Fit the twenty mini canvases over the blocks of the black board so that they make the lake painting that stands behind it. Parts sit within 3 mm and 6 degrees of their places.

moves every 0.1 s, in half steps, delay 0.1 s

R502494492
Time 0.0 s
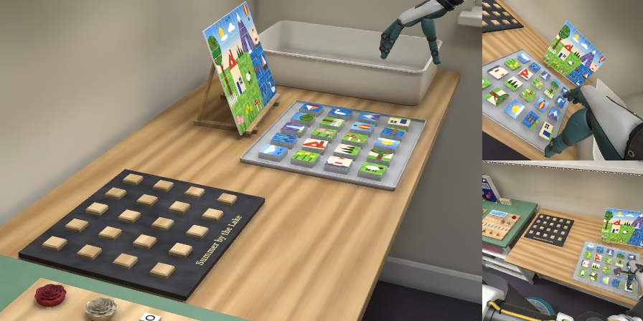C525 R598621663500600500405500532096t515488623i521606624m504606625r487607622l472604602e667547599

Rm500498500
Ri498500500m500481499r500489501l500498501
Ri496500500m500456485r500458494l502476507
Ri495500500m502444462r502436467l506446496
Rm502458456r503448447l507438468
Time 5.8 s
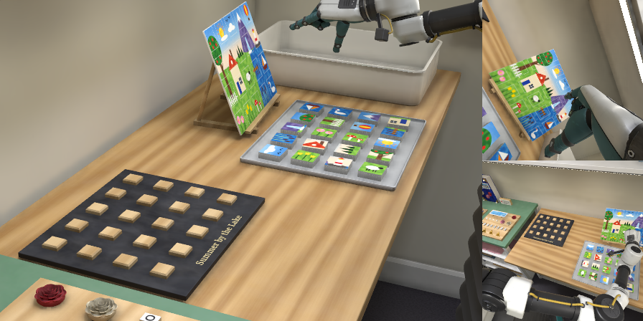C525 R545616682462575553410456498072t515488623i516605624m506543574r490540566l479539560e649574613

R486500497518508494500
R482508487508514494500
R471512476497520497500
R460512463488522499500
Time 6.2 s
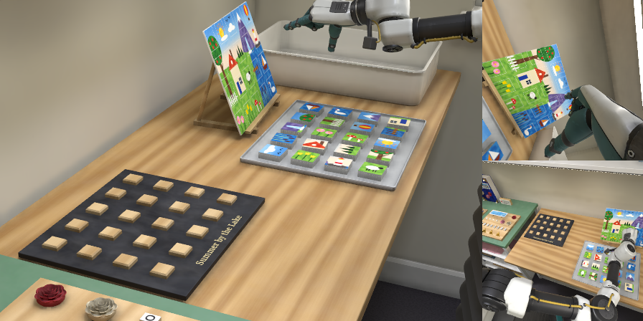C525 R542617682469572562409458502072t515488623i516605624m506543574r490540566l479539560e647582610

R448512450482520500500
R443506439480516497500
R439502430479510495500
R447502431475506492500
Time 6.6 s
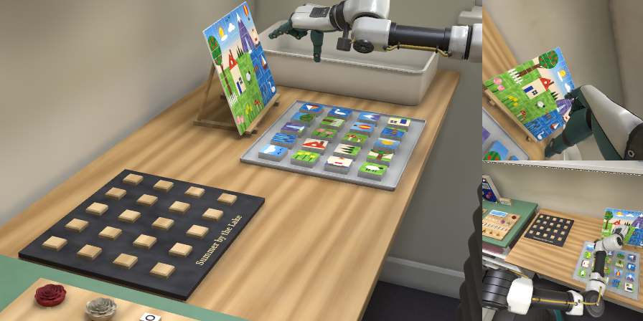C525 R531620671477580556410461519072t515488623i516605624m506543574r490540566l479539560e637595603

R490530465467508490500
R538558503461514491500
R568572525459520490500
R570562525461520491500
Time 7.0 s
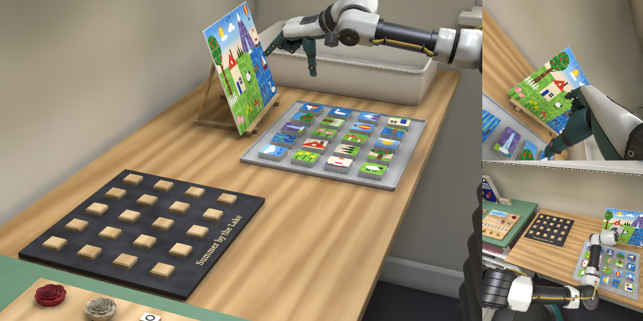C525 R532629665487592537410473533072t515488623i516606624m506543574r490540566l479539560e630599600

R564550518465518491500
R557540512469516492500
R550532508473516493500
R544524507477514494500
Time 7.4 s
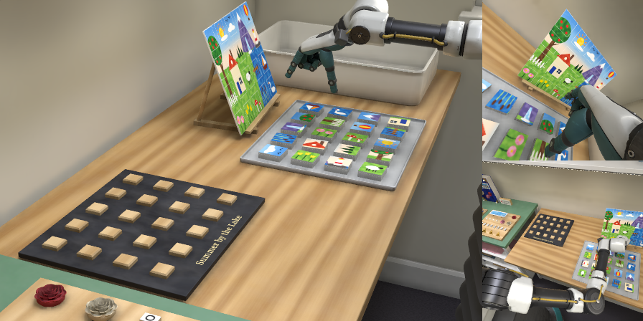C525 R544640669496599515414489549072t515488623i516606624m506543574r490540566l479539560e634594604

R536518503481512495500
R530512503484510496500
R520508501488508497500
R515504499
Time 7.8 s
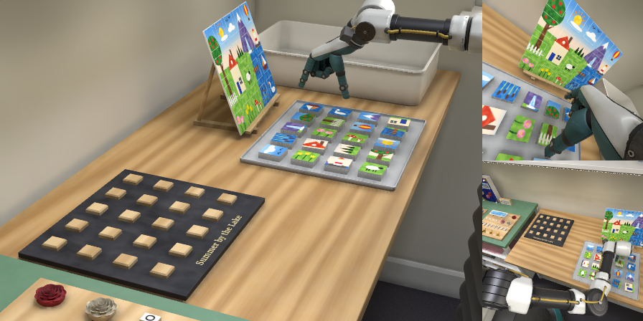C525 R551644670500600502418498557072t515488623i516606624m506543574r490540566l479539560e636591606

R507498498498502500500
R503496497
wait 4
R501494496
R501492494
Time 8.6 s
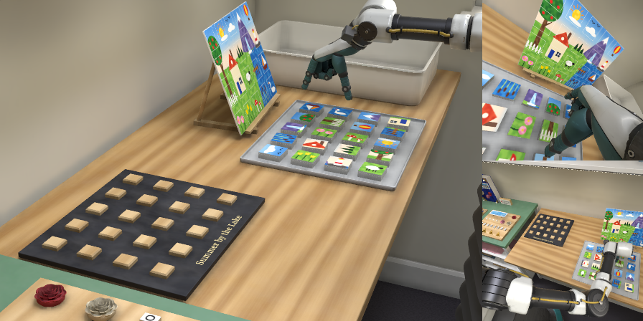C525 R553645670500600500419500558072t515488623i516606624m506543574r490540566l479539560e637590606

hold
hold
hold
R504508501500494500500t500510501i500490501
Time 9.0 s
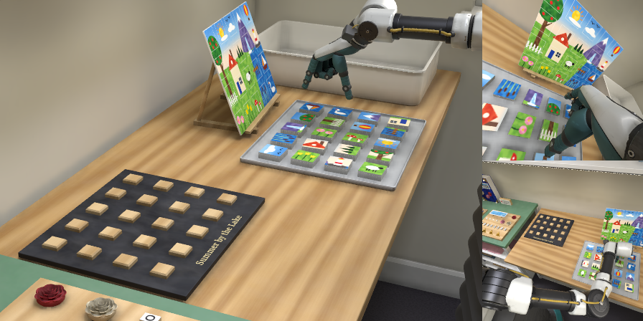C525 R553644669500600500419500558072t515488623i516606624m506543574r490540566l479539560e637590607

R511522505500488500500t500512501i500489501
R517538506500480500500t500513501i500487501
R521546507500476500500t500512500i500487500
R519542507500478500500t500513500i500488500
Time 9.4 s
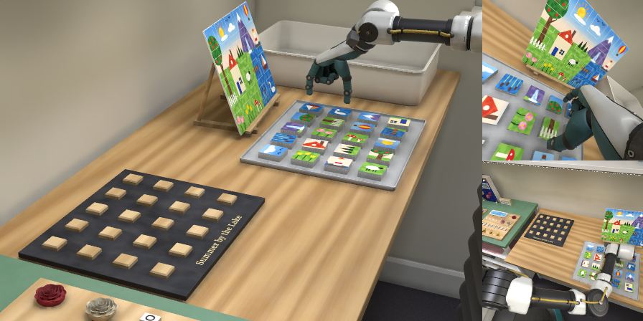C525 R555649670500600500414500552054t515499624i516594625m506543574r490540566l479539560e637591606

R515528506500484500500t500509500i500491500m500500499r500500499l500500499
R508512500500490500500t500504500m501500500l501500500
R502502499t500508500i500491500
Rt501518498i501482498m500500497r500500497l500500498
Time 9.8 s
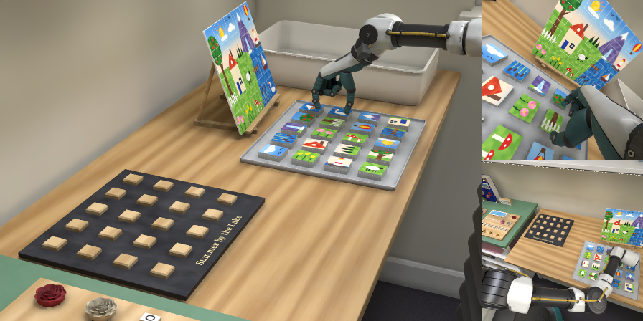C525 R557656672500600500409500541037t515511624i516582625m506544574r490540566l479539559e634592605

Rt499500500i500502500m499500500r500500501l500500501
R503496497t499494500i499508500r500500501l500500501
Rm500500502
Rt500496500
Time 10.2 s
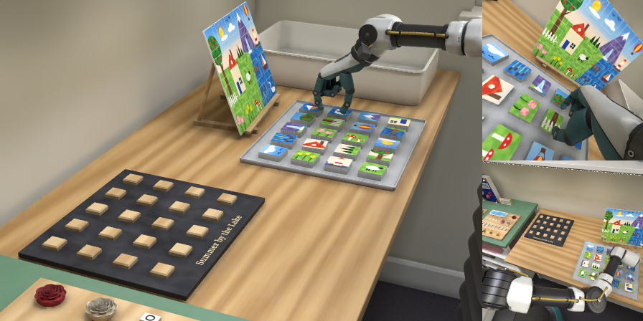C525 R557656672500600500409500540029t515516624i516578625m506543573r490540566l479539559e633592605

hold
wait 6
R503508497
R507522498502500500500
R505528497
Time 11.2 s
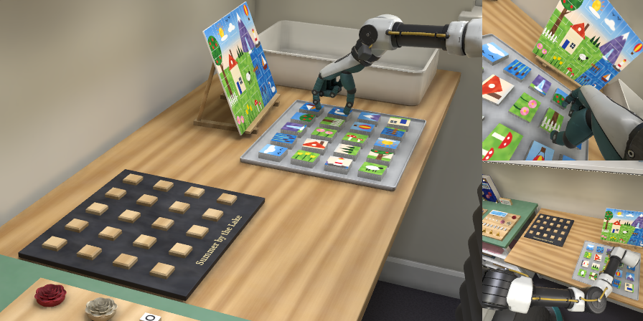C525 R558657672500600500409500540035t515512624i515582625m506543574r490540566l479539560e633592605

R503522497
R501522496
R501524496t500506500i500495500
R501518496
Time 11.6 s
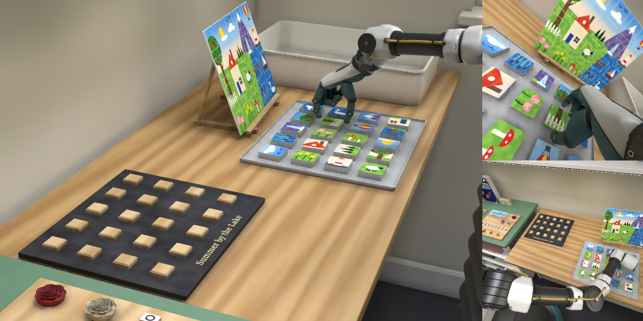C525 R558663672500600500409500540035t515512624i515582625m506543574r490540566l479539560e631595603

Ri500495500
R501498496t501506500i501494500r500500499l500500499
Rt502515498i502485498m500500497r500500497l500500497
Rt502523495i503477495l501500497
Rt501521496i502480496m500500497r500500497
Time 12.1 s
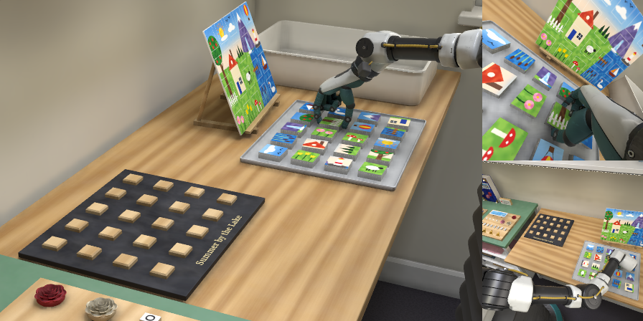C525 R558666672500600500409500540029t515517625i515577625m506544574r490540565l478539559e629596602

Rt501519496m500500497r500500497l501501498
R501492496t501515497i501485497m500500497l501500498
R501482496t501513498i501487498m500500497r500500497l500500498
R501470496t501512498i501488498m500500497r500500497l500500498
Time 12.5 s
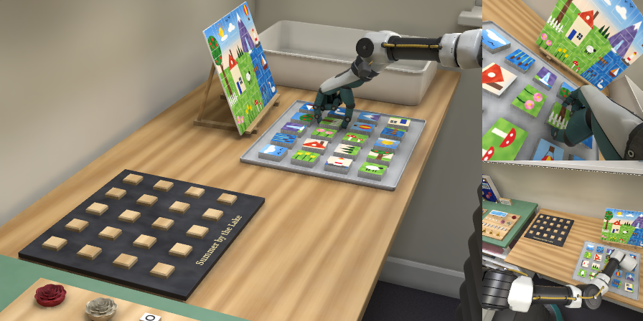C525 R558665672500600500409500540028t515517624i515577625m506544569r490540561l479540555e629596602

R501460496t501511499i501489499m500500497l500500498
R495454488i501490499m500500497r500501497l500501498
R482452473t500510499m500500497l500501498
R462458452500498500500i501490499m500501498
